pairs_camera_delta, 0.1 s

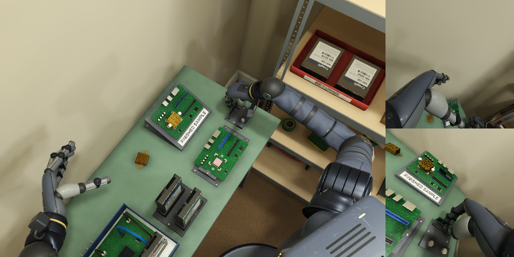R 151 -81 1347, 0 43 90, -82 -51 24, 0, tips 15 40 124, 24 53 126, 7 54 125, -10 40 58, -21 41 53. L -232 77 818, 64 -49 59, 74 61 -30, 96, tips 15 12 123, 21 -106 124, 4 -106 125, -13 -107 122, -28 -104 102. Camera 1251, 0 -43 -90

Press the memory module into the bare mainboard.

R: position x=-1 y=+3 z=-5 rotation rx=-0.1 ry=+0.0 rz=+0.0 grip=+1 thumb thumb_x=+1 thumb_y=+13 thumb_z=-5 index index_x=-2 index_y=-7 index_z=-3 middle middle_x=-1 middle_y=-6 middle_z=-3 ring ring_x=+0 ring_y=+1 ring_z=-1 little little_x=+0 little_y=+1 little_z=-1 | L: position x=+0 y=+0 z=+0
